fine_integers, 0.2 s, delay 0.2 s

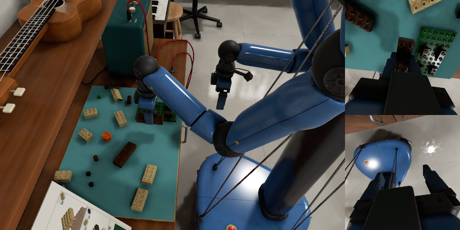R 191 -216 741, 0 0 -100, 0 -100 0, 94. L 451 -57 777, 0 0 -100, -5 -100 0, 30. Base. Camera 331 558 1510, 4 -65 -76, -100 -8 1
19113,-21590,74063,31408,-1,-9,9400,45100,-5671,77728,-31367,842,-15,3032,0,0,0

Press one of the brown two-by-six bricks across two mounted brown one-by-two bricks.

19108,-21586,74062,31415,0,-3,9400,42624,-14938,76780,-31408,179,-46,1932,-8,-7,0
